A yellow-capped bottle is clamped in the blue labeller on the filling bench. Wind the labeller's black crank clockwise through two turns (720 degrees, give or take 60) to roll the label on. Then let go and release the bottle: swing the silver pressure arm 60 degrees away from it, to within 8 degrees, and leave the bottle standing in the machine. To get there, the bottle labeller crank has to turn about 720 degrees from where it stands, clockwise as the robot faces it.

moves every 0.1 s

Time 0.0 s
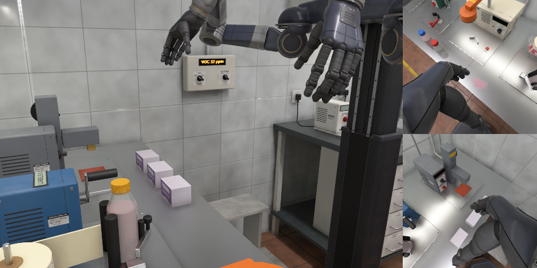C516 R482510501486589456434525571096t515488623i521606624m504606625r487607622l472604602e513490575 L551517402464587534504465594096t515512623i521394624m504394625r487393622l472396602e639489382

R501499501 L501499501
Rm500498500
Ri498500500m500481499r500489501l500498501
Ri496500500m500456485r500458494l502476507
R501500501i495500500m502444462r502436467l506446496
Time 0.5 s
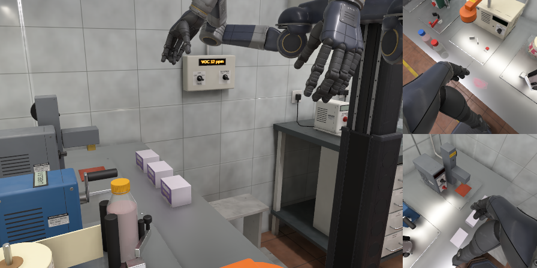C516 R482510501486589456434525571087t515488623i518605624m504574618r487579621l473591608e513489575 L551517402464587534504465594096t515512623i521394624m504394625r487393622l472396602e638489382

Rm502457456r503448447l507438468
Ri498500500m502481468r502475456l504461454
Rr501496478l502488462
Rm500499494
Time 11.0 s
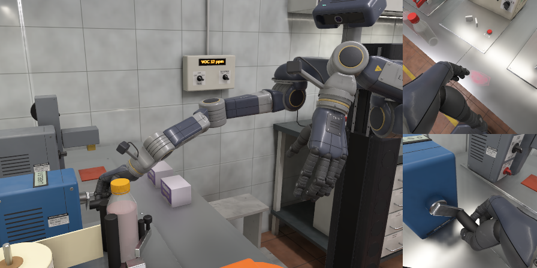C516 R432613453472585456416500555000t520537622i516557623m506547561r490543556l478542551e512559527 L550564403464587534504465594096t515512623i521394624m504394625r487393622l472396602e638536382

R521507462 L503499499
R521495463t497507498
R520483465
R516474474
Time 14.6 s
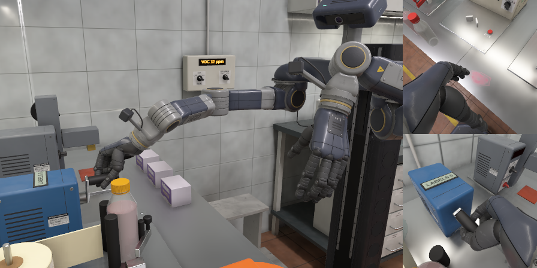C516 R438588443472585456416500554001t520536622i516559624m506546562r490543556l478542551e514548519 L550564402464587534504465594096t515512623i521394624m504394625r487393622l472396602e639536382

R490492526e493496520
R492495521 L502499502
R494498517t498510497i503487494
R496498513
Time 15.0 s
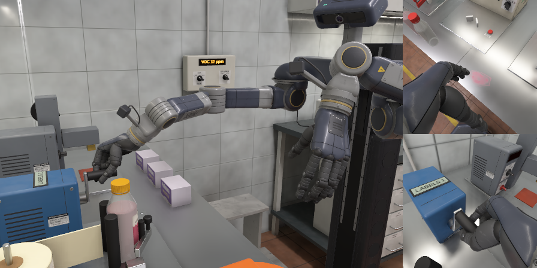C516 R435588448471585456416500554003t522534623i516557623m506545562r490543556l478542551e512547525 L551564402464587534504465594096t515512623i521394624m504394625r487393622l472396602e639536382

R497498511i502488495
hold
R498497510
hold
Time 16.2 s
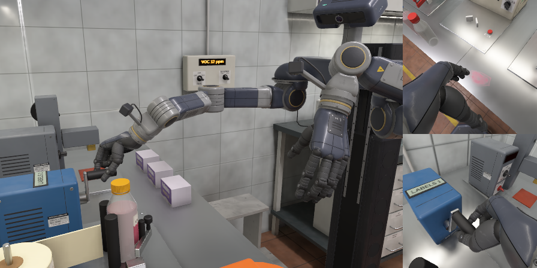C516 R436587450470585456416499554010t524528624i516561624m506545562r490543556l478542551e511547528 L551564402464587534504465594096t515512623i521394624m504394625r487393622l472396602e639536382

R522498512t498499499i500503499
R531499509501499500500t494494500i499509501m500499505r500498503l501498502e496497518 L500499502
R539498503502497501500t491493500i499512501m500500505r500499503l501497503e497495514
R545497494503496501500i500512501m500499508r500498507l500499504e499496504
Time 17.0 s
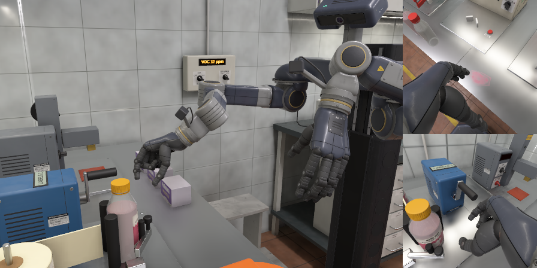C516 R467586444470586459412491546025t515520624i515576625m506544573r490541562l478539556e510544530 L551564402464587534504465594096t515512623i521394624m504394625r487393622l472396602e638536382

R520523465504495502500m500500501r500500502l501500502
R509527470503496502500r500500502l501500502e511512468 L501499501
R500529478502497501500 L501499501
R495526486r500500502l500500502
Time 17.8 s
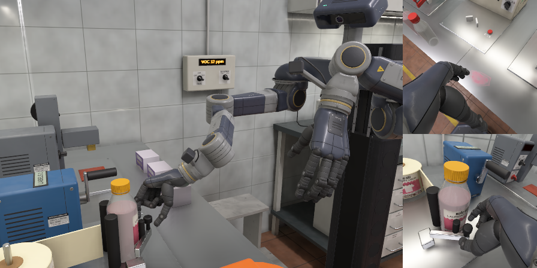C516 R469605427470588462409486540024t515520624i515574625m506544574r490540566l478539560e517554513 L551564402464587534504465594096t515512623i521394624m504394625r487393622l472396602e638536382

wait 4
R500500502
hold
hold
hold
Rt500504500i500496500
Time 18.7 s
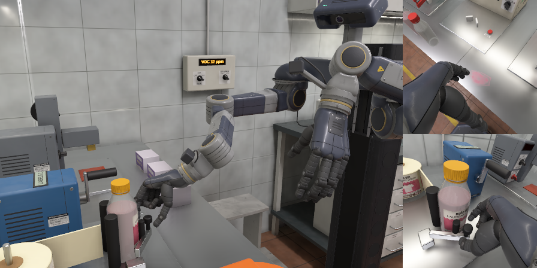C516 R469605427470588462409486540024t515520624i515574625m506544574r490540566l478539560e517554513 L551564402464587534504465594096t515512623i521394624m504394625r487393622l472396602e638536382

hold
hold
Rt500503500i500496500
hold
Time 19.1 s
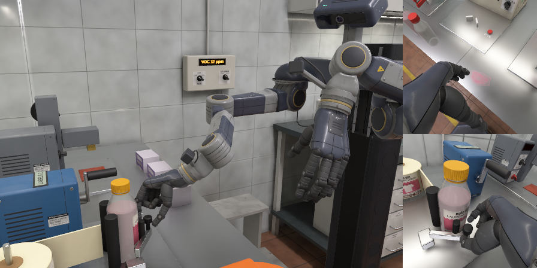C516 R469605427470588462409487540018t515524624i515570625m506544574r490540566l478539560e517554513 L551564402464587534504465594096t515512623i521394624m504394625r487393622l472396602e638536382

Rt500502500i500496500
Rt500503500i500496500
Ri500496500
Rt500503500i500496500
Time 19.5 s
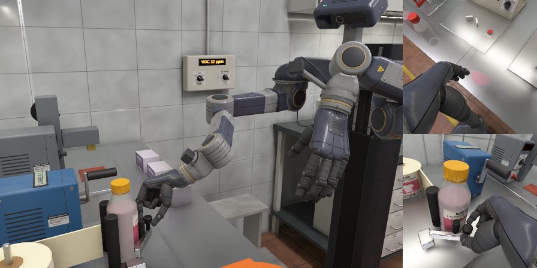C516 R469605427470588462409487540012t515527624i515565625m506544574r490540566l478539560e517554513 L551564402464587534504465594096t515512623i521394624m504394625r487393622l472396602e638536382

Rt500503500i500496500
Ri500496500
Rt499498500i500496500
Rt500502499
Rt500509498i501492497m500500498r500501498l501500498
R501500501t501515496i502488495m500500497r500500497
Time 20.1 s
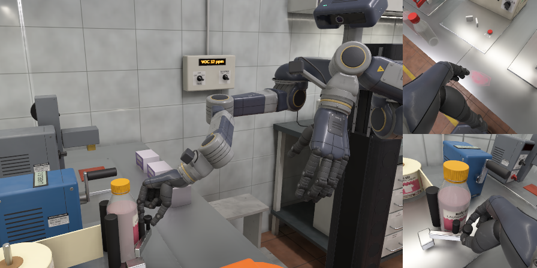C516 R469605427470588462409487540009t515528624i516561625m506544573r490540565l479539559e517554513 L551564402464587534504465594096t515512623i521394624m504394625r487393622l472396602e638536382

Rt501515496i502487495m500500497l501500497
R503500501500501500500t501515496i503486495m500500497r500500497
R507500501499503499500m500500497r500500497l501500497
R512500499497504498500i503484494m500500497r500500497
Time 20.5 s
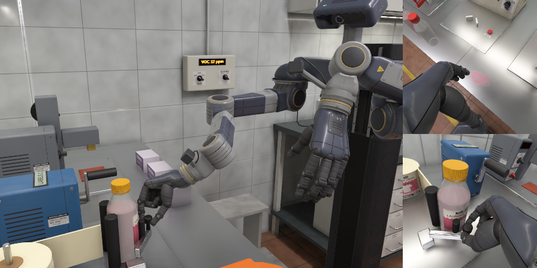C516 R470605427470587462411488543007t516531624i517562625m507544569r490540561l479539556e518554513 L550564402464587534504465594096t515512623i521394624m504394625r487393622l472396602e638536382

R518500496496506496500m500500497r500500497l500500498
R523500493495508495500i501483494m500500497r500500497l500500498
R525500490494509494500m500500497l500500498e510500484
R522500487494510494500e513498481
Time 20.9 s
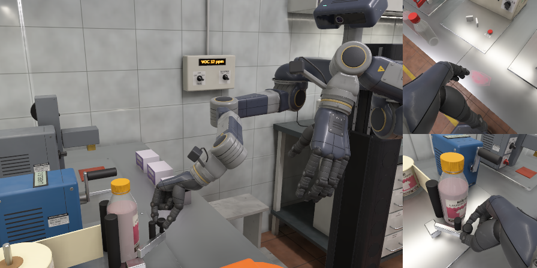C516 R479605423471586459416498555007t518530624i516560625m507544566r490540558l479539553e520555508 L551564402464587534504465594096t515512623i521394624m504394625r487393622l472396602e638537382

R519500486494510493500t498515495m500500497r500501498l500501498
R517499485494509493500
R515499485495509494500
R514499486495508494500m500501499r499502499l500501499
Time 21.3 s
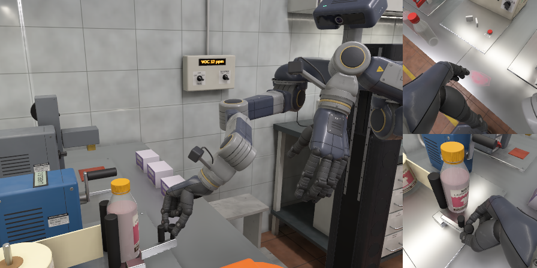C516 R485606416473586456426510566007t518530624i516560625m507544563r491541557l479540551e528555499 L550564402464587534504465594096t515512623i521394624m504394625r487393622l472396602e638537382

R512498487496507495500
R509498489496505496500
R507497492497503497500t497513496i503484494r500501499l500501500
R505496497498502498500
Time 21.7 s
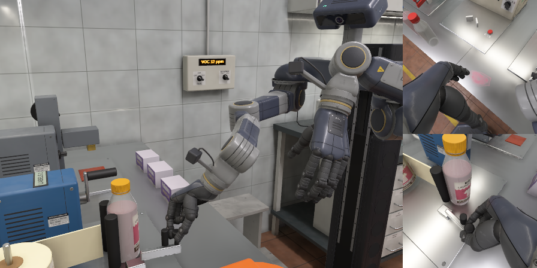C516 R488606411475585454432518571005t519532624i516559624m507545563r490542556l478542551e535555492 L551564402464587534504465594096t515512623i521394624m504394625r487393622l472396602e638537382

hold
Rt494513496i502485495
hold
hold
R503495504t497507498i502493498
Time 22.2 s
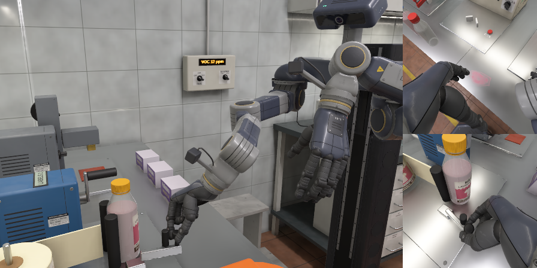C516 R488606410475585454432519571005t519531624i516558625m507545563r490543556l478542551e536555491 L551564402464587534504465594096t515512623i521394624m504394625r487393622l472396602e638536382

R504494504t500501500i500500499
R504493505t500499500i500502500
R503492505t500497500i500502500
R502489507t499497499i500501499
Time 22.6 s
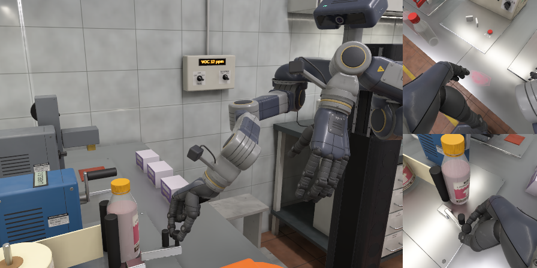C516 R489605411475585454432518571011t520528625i516563625m507545563r490543556l478542551e535554492 L551564402464587534504465594096t515512623i521394624m504394625r487393622l472396602e638536382

R502487509t499493499i500507499m500500502r500499502l500499501
R503481513t497484500i499517500m500500504r500498506l501497503
R503474518t496483501i499520501m500500506r500499504l500499504
R503468522m499500506r500499503l500499503e481483519
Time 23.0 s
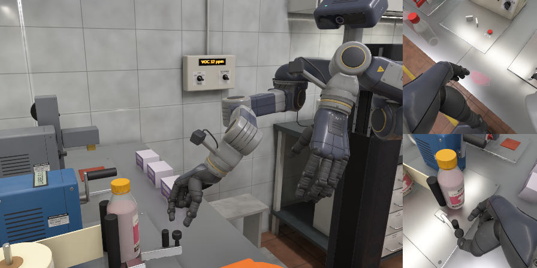C516 R490596416475585454432518571031t517515624i515577625m507545567r490541560l478540553e528551498 L551564402464587534504465594096t515512623i521394624m504394625r487393622l472396602e638537382

R502465524m499500506r500499505l501499505
R500468523m500499505r500499505
R499474520i500501500l501499504
R498480516m500499502r500500502
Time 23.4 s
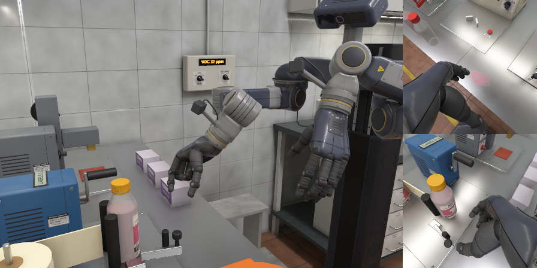C516 R490584425475585454432518571040t515509625i515584625m506544573r490540564l479539558e521545506 L551564402464587534504465594096t515512623i521394624m504394625r487393622l472396602e638536382

R499485511
R500492506
hold
hold
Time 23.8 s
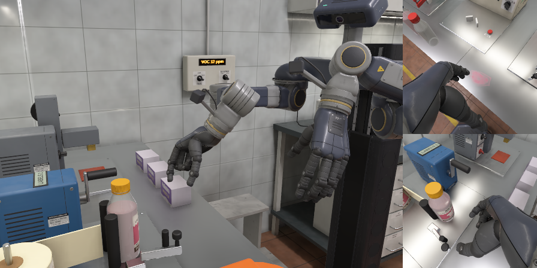C516 R490579428475585454432518571040t515509625i515584625m506543574r490540566l479539559e520543509 L551564402464587534504465594096t515512623i521394624m504394625r487393622l472396602e638536382

hold
hold
hold
hold
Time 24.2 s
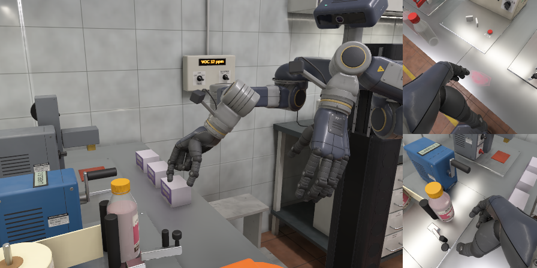C516 R489579428475585454432518571040t515509625i515584625m506543574r490540566l479539559e520543508 L551564402464587534504465594096t515512623i521394624m504394625r487393622l472396602e638536382

hold
hold
hold
hold
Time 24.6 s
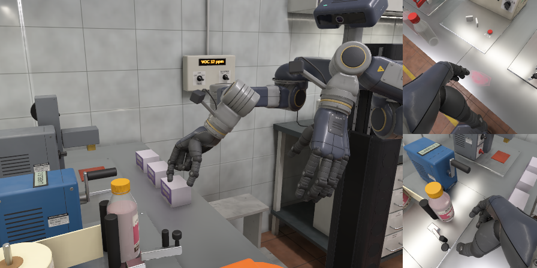C516 R490579428475585454432518571040t515509625i515584625m506543574r490540566l479539559e520543509 L551564402464587534504465594096t515512623i521394624m504394625r487393622l472396602e638536382

done
